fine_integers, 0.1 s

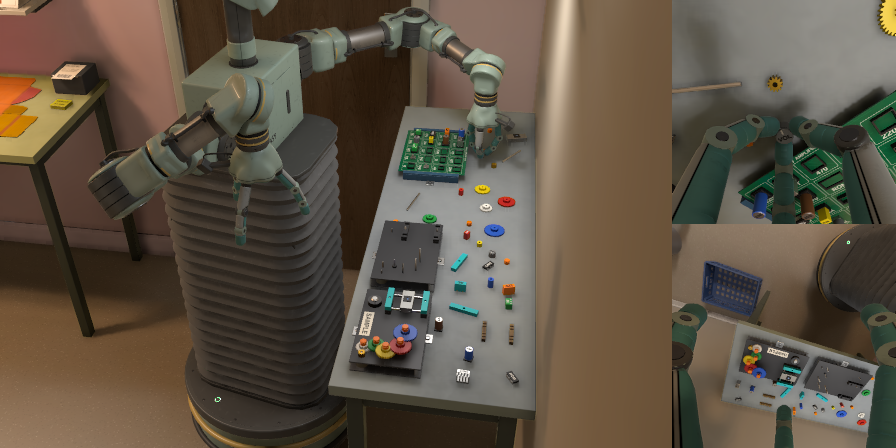R 285 -444 321, 0 0 -100, 0 100 0, 142, tips 0 -82 147, 71 41 147, -71 41 147. L 522 373 38, 0 0 -100, -2 -100 0, 12, tips 0 14 147, 11 -7 146, -13 -8 146. Base. Camera 905 -1489 1164, -33 74 -59, 92 38 -4
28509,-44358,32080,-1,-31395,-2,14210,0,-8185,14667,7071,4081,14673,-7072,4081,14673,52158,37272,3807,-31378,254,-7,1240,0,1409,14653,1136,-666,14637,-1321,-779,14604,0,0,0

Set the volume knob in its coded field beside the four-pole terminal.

28496,-44367,32075,-1,-31381,5,14210,0,-8180,14669,7068,4079,14675,-7068,4079,14675,51781,37114,4779,-31454,118,-50,0,0,1021,14479,692,-417,14437,-929,-551,14410,-1,-3,0
